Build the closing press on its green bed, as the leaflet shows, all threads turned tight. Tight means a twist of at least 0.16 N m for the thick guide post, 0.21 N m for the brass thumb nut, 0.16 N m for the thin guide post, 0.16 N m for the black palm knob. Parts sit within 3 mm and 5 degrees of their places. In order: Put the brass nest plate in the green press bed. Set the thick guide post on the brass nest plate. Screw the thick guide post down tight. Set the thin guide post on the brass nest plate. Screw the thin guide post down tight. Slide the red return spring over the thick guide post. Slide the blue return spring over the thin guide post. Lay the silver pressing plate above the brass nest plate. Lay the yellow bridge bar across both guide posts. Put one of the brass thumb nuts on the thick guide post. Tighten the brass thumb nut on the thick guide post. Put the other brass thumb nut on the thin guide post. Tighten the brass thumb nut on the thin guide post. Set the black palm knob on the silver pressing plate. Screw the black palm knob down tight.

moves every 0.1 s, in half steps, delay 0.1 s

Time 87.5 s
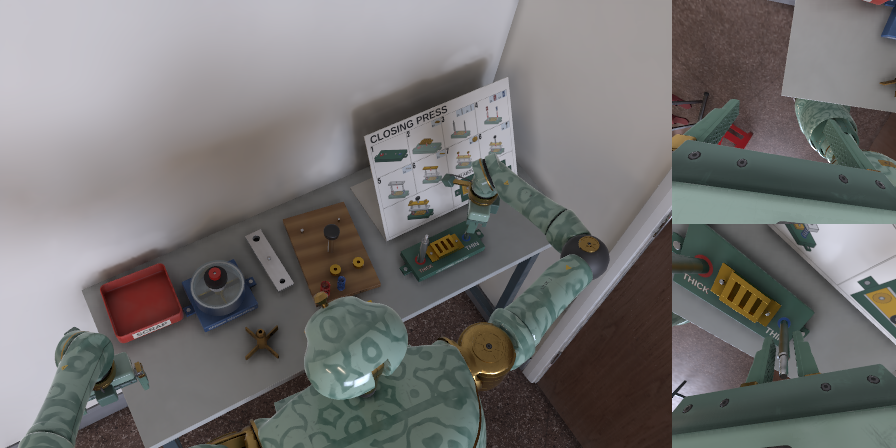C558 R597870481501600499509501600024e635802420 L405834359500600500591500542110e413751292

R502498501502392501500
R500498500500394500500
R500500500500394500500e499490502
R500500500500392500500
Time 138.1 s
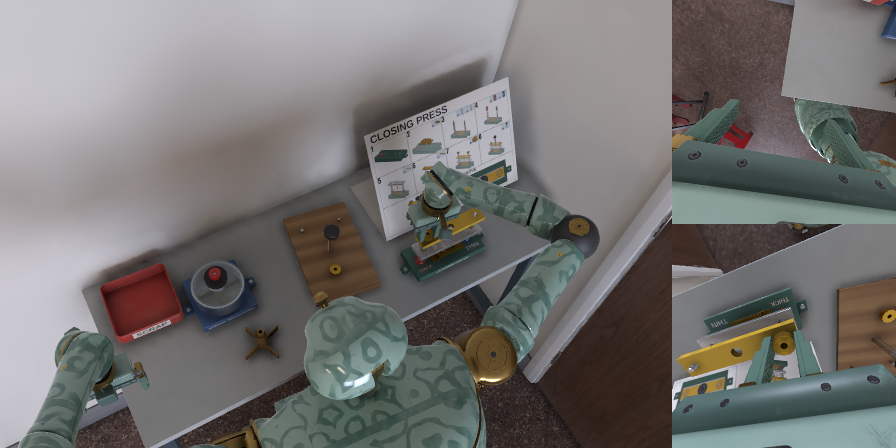C558 R566856464500600500404500471027e628793426 L405834359500600501591500542110e413751292

R501502498500618500500
R500502500500616500500
R500502500500616500500e500500500
R500502500500618500500
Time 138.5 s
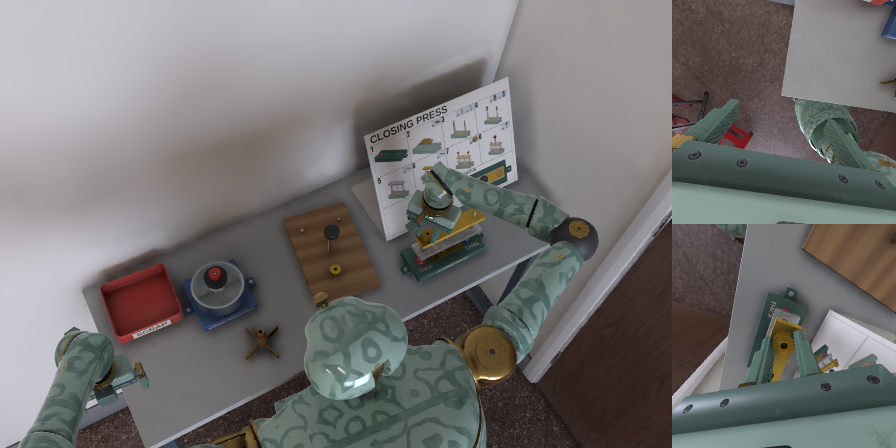C558 R566856464500600500417500556027e629795426 L405834359500600501591500542110e413751292

R500502500500618500500
R500502500500616500500
R502502501500616500500
R502502501500616500500
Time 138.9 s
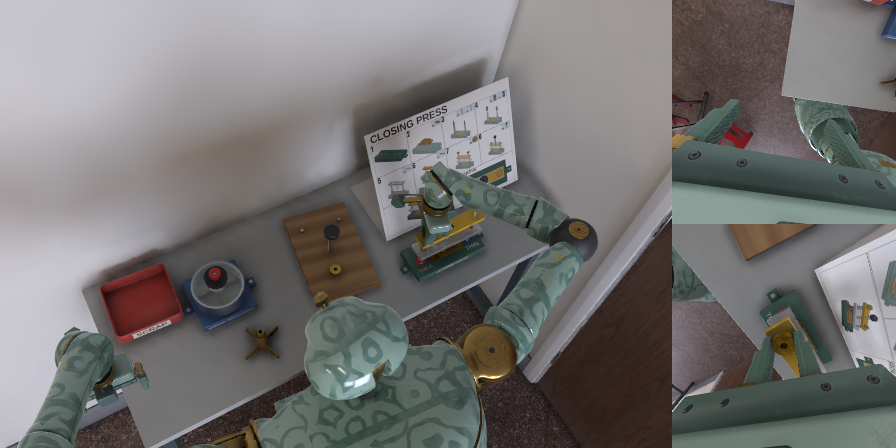C558 R566856464500600500492500600027e629796426 L405834359500600501591500542110e412750293

R502502501500616500500
R502502501500608500500e503502499
R500502500500568500500
hold
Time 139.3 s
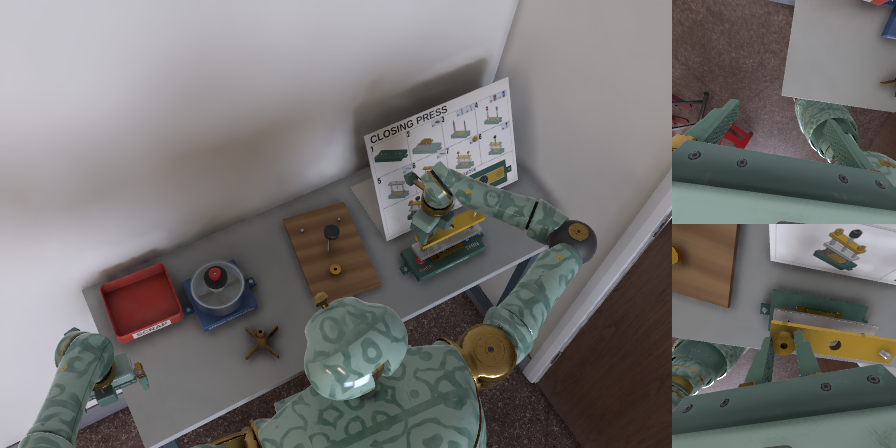C558 R566856464500600500569500572027e629798427 L405834359500600501591500542110e413751292

hold
R502502501500500500500
R502502501500500500514
hold
hold
